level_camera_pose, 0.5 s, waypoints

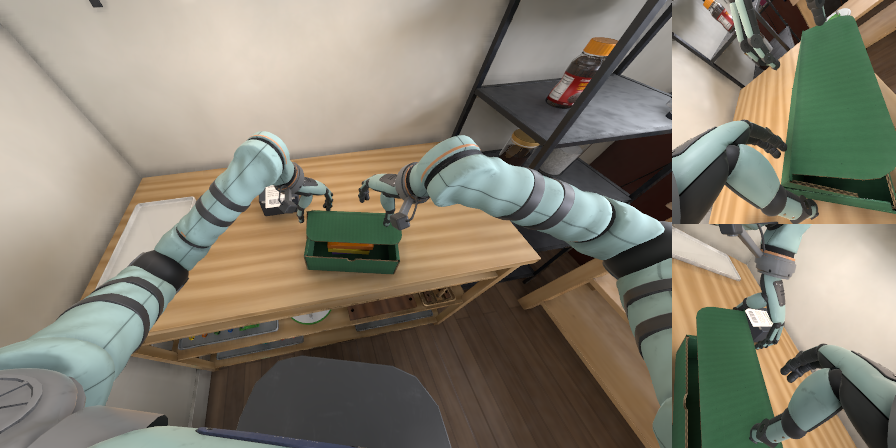R 79 361 315, -4 100 7, -56 -8 83, 63, tips 13 2 105, 17 77 105, 4 77 106. L -57 421 358, -8 99 -6, -80 -10 -60, 63, tips 13 -2 104, 17 -77 105, 3 -77 105. Base. Head 6 46. Camera 1372, -1 79 61, 100 1 0
R520590329496600507444492583063t500500500i500500500m500500500 L486605340492599494420490440063t500500500i500500500m500500500 B500500500 E500500

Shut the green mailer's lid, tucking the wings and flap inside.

R517590329496600506445492583063m500499500 L486605340492599494420490440062t500499501i500502500m499500500 E504498
